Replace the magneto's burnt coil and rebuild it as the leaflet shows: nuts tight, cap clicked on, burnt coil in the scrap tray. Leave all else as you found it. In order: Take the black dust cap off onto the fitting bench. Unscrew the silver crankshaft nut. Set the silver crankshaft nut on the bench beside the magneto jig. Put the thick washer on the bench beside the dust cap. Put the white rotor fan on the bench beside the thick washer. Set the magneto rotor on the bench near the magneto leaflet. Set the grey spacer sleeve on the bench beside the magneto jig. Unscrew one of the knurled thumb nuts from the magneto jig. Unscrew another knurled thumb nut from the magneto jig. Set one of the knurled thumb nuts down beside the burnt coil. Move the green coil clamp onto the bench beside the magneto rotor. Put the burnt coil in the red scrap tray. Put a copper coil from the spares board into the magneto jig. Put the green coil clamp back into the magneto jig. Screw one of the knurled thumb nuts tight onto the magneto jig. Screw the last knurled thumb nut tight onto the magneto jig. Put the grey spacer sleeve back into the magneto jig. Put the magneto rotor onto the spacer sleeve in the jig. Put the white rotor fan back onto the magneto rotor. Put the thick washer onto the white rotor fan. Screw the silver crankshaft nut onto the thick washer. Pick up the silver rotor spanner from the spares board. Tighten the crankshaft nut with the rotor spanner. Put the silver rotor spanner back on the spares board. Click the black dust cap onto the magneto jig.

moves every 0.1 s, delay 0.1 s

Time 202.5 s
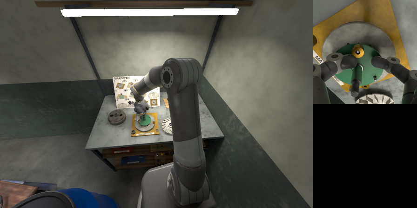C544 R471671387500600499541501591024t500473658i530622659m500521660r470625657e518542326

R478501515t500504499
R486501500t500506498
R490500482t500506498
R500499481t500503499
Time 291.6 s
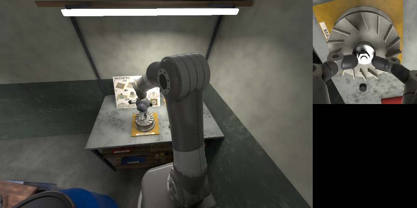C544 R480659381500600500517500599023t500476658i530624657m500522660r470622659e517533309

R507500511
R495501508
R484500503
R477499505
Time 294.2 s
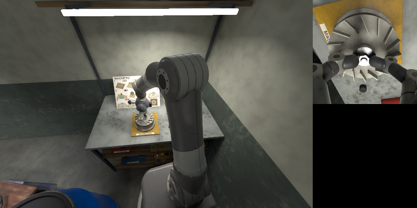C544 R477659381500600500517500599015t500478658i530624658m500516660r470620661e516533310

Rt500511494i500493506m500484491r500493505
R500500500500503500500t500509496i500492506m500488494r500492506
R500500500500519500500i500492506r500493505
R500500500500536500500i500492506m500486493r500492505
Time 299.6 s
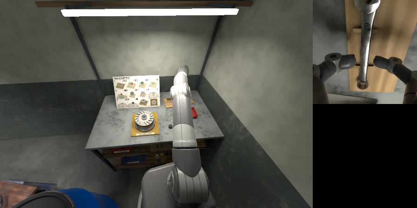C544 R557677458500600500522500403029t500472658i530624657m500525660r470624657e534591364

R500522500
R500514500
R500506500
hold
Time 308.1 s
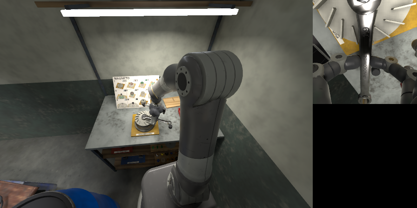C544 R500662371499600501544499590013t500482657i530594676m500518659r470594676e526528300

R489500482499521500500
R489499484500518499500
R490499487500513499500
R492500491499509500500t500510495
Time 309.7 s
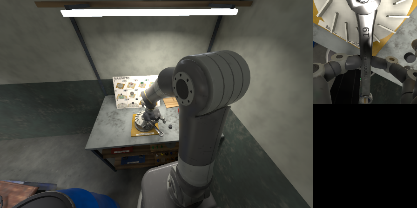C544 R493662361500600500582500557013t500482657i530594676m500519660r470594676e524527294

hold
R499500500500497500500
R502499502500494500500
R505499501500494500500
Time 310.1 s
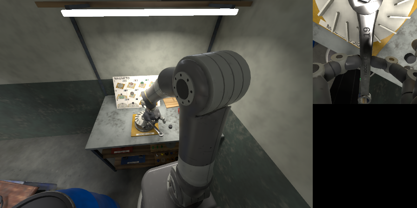C544 R493662361500600500579500561013t500482657i530594676m500518660r470594676e524527294

R509499499500495500500
R512499495500497499500
R513497493
R511491493
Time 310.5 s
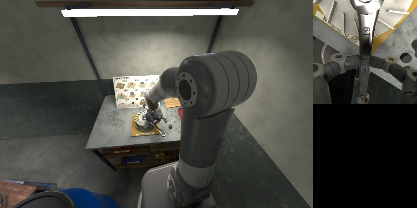C544 R497661360500600500576500565013t500481657i530594676m500517659r470594676e525526292

R509483496
R512477505500505500500
R517477517500512500500
R521489531499519500500
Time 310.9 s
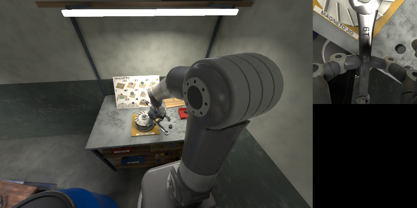C544 R504652362500600501582500558013t500481657i530594676m500517659r470594676e528525286

R524502541499524500500
R525508546500526500500
R525508545500526500500
R525508545501526499500
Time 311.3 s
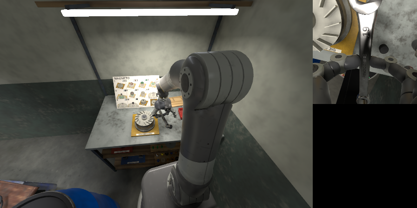C544 R514654381499600499597501522013t500481657i530594676m500517659r470594676e527529302

R525508546501527499500
R525507545501527500500
R525507545501526500500
R525507545501525500500
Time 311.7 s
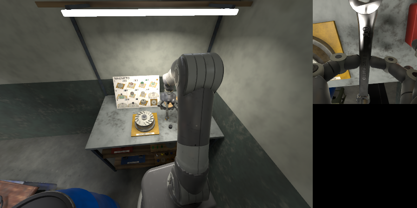C544 R526658401500600499598500481013t500481657i530594676m500517659r470594676e527536319

R525508545501526500500e505522534
R525508545501526499500
R525507545501526499500
R524507545502526500500
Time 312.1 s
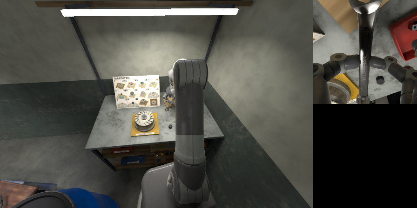C544 R537662422500600499583499444013t500480657i530594676m500517659r470594676e528548335

R525507544502526500500
R526508545501526500500
R524508545501525500500
R523507542501524500500
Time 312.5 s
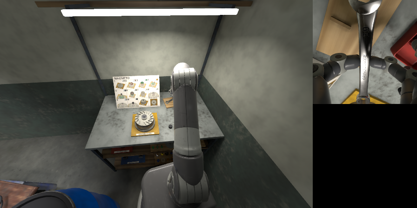C544 R548665442500600499554499416013t500480657i530594676m500517659r470594676e531565350

R522506539502523499500
R518511533502519499500
R514519526501515500500
R510520517501509500500
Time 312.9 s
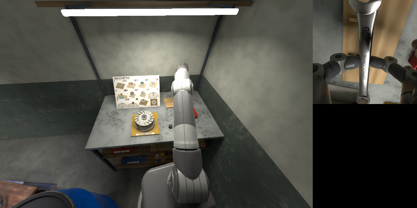C544 R556671456500600499526499403013t500480657i530594676m500517659r470594676e536586362

R504516508501503500500
R500508502
R500503500501500500500
hold
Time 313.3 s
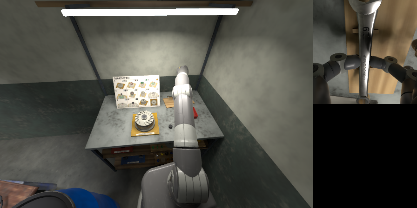C544 R557676458500600500523500403013t500480658i530594676m500517659r470594676e537590363

R500498500501500500500
hold
Rt500512493i500502500m500477486r500503499
Ri500512494r500514493
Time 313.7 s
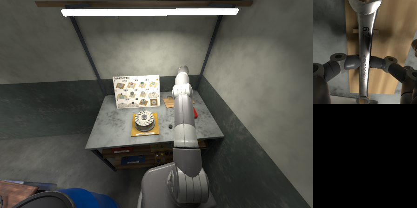C544 R557676458500600500523500403013t500480657i530595676m500517659r470595676e537590363

Ri500514493r500514492
Ri500514492r500514492
Ri500513491r500513491
Ri500513491r500513491
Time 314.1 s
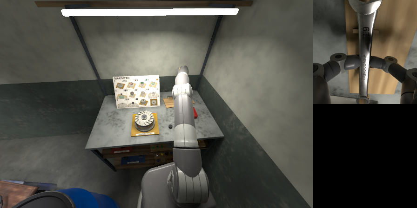C544 R557676458500600500523500403013t500480657i530610668m500517659r470611667e537590363

Ri500513490r500513490
hold
Ri500507494r500507494
hold
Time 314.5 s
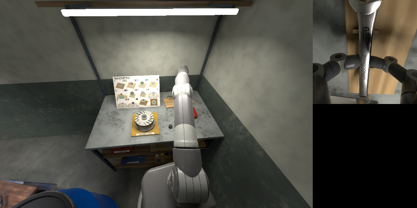C544 R557676458500600500523500403013t500480657i530623658m500517659r470624657e537590363

hold
R500504499
R500510499
R499514499
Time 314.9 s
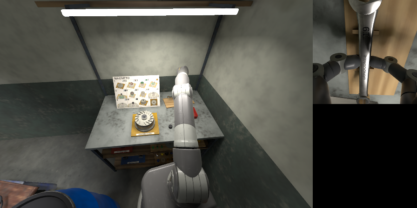C544 R557678458500600500523500403013t500480657i530625656m500517659r470626655e537590363

R500514500
R500511500
R500508500
hold
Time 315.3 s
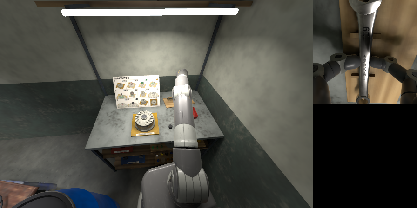C544 R557683458500600500523500403013t500480657i530625656m500517659r470626655e537592364

hold
R500500500
hold
Rt500509495m500482490
Rt500503498m500493497
Rt500499500m500501500
Rt500498500m500502500
Rt500497500m500503500
Rt500496500m500503500
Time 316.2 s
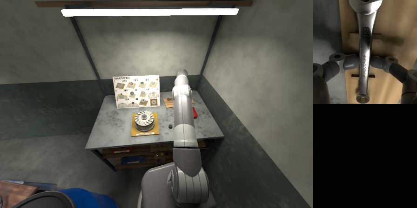C544 R557683458500600500523500403017t500478658i530625656m500519660r470626655e537592364

Rt500487501m500513500r500499501
Ri500500501m500515500
Rt500491501m500515500
Rt500494502m500510500r500499501
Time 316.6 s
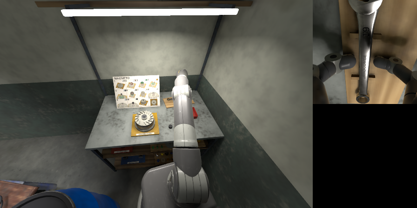C544 R557683458500600500523500403039t500469658i530626655m500531660r470626656e537592364

R500501500t500495502m500501499r500499501
Rt500503500i500497502m500484495r500497503
Rt500512497i500495504m500471489r500493506
Rt500501500i500503497m500499502r500500499
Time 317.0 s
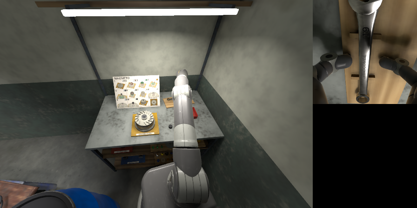C544 R557683458500600501523501403038t500466658i530621660m500528657r470624658e537592364

Rt500498500i500503497r500502498
R500498500t500493501i500507493
R500495500t500494501i500503497m500507502
R500485500t500497500i500506495
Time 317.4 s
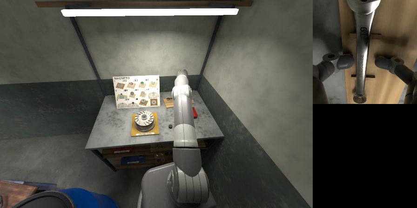C544 R557683458500600500523500403040t500467658i530619662m500530660r470625657e537592364

R499474498500498500500t500499500
R496468488500489500500t500501500i500504497
R493471476499478500500i500503497
R490482468499470500500e497452476
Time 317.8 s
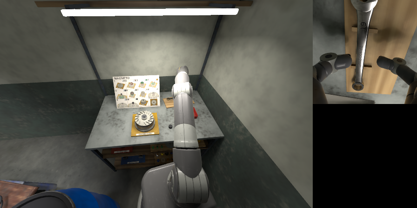C544 R556672454500600501534501406043t500465658i530623659m500531660r470625657e535579359

R488496463499465500500
R487502459499461500500
R486502458499460500500
R487501457499460500500
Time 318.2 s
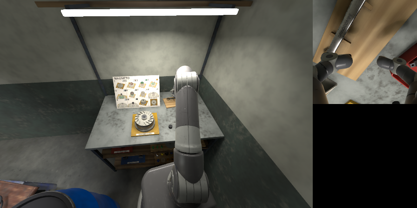C544 R551670438500600501579500439042t500466658i530624657m500532660r470625657e535560346

R487502457499460500500
R487502457499459500500
R487502457499459500500
R487502457499460500500
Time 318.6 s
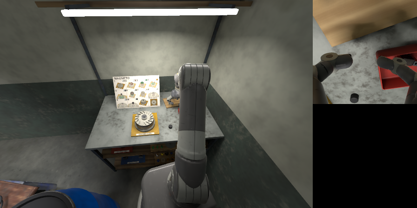C544 R545671418500600501600500499042t500466658i530624657m500532660r470625657e537547334

R486503457499460500500
R486503457499460500500e509482475
R487502458499460500500
R488502458499460500500
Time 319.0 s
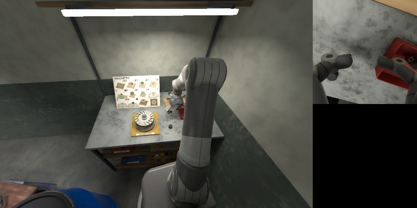C544 R539673399500600501581499558042t500466658i530624657m500532660r470625657e540538322

R487502457499460500500
R487502459499461500500
R488502462499464500500
R491502471498472500500
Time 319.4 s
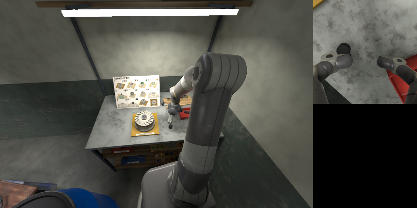C544 R533674381501600501532499595042t500466658i530624657m500532660r470625657e540532311

R494501481499482500500
R497501490499491501500
hold
hold
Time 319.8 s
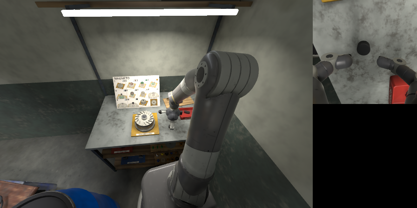C544 R531674373500600501507499600042t500466658i530624657m500532660r470625657e540531308

hold
R500506501
R500513501
R500521501
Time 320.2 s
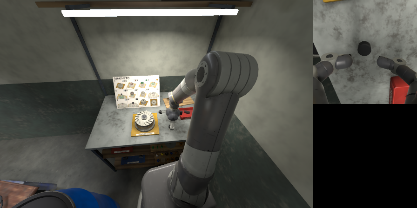C544 R531676374500600500508500600042t500466658i530624657m500532660r470625657e540532310

R500524501
R499520500
R500513500
R500506499
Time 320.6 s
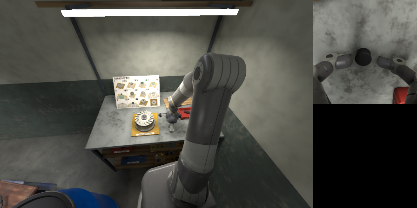C544 R531685374500600500508501600042t500466658i530624657m500532660r470625657e541536317

hold
hold
hold
hold
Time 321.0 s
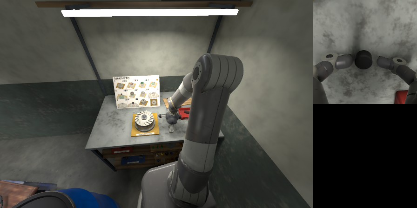C544 R531686374500600500508500600042t500466658i530624657m500532660r470625657e541536318

Rt500506500m500495500
hold
Rm500495500
Rt500504500m500495500
Rm500495500
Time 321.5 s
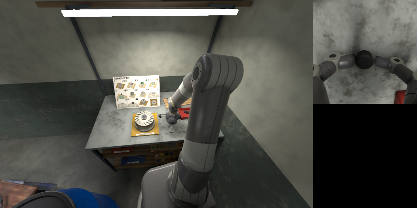C544 R531686374500600500508500600031t500472658i530624657m500526660r470625657e541536318

Rt500502500m500495500
Rt500498500m500499500
Rt500504497i500497503m500490495r500496503
Rt500511494i500493506m500481489r500493506
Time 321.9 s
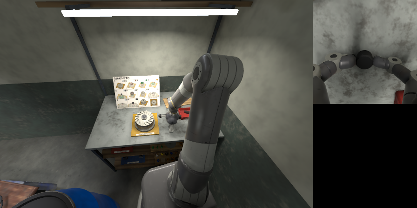C544 R531686374500600500508500600028t500472658i530624657m500523660r470624657e541536318

Rt500517491m500474485r500493506
R500498500i500492506m500477487r500492506
R500493500t500517493i500492506m500475487r500492506
R500481501t500516493i500492506r500492506
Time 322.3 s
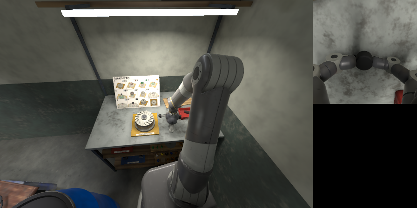C544 R531685373500600500508500600023t500474656i530615665m500521659r470615665e541535316

R501468501i500492505r500492505
R495460500500499500500i500492505m500474486r500492505
R483458502500496500500i500492505r500492505
R469464504499493500500i500492505r500492505
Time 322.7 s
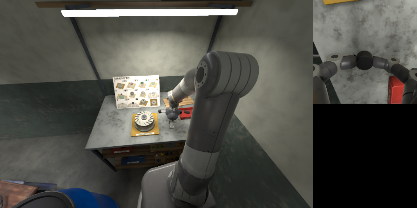C544 R527668374500600501505499600023t500475657i530606671m500522659r470606671e538530304

R457474506499490500500i500492504r500492504
R451482507499488500500
R448483507499488500500
R449483507500489500500i500496501r500496501
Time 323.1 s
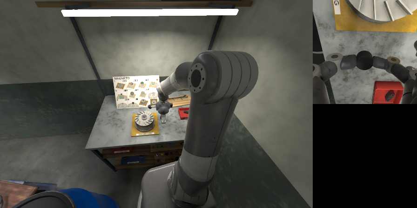C544 R507658377500600500489500599023t500475657i530598675m500522659r470597675e533529303

R450484507500488500500e494504510
R450485507500488501500
R451486508500489501500
R459495506500491500500
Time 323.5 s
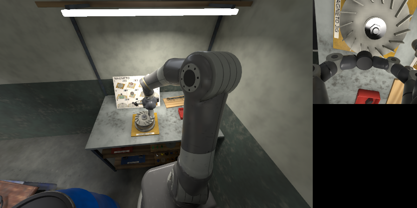C544 R484651380500600500471500596023t500475657i530594676m500522659r470594676e529531308

R474510503500494500500
R488516502500497501500
R496510501
hold
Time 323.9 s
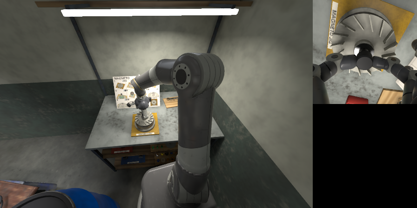C544 R477655381500600500465501594023t500475657i530594676m500522659r470594676e526534314

hold
R501500500
hold
hold
